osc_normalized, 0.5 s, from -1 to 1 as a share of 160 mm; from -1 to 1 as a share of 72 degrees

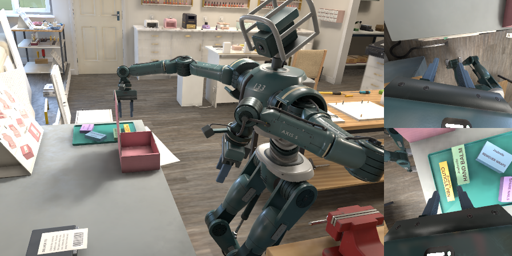R 541 -470 89, 1 34 -94, 100 0 1, 43. L 357 333 213, 17 -25 -95, -33 -92 19, 44. Base. Camera 684 1080 688, -28 -88 -39, -96 28 5

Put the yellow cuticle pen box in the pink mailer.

[0.004, 0.111, -0.368, 0.000, 0.003, 0.000, 0.28, 0.000, 0.000, 0.004, 0.000, 0.000, 0.000, 0.20, 0.000, 0.000, 0.000]
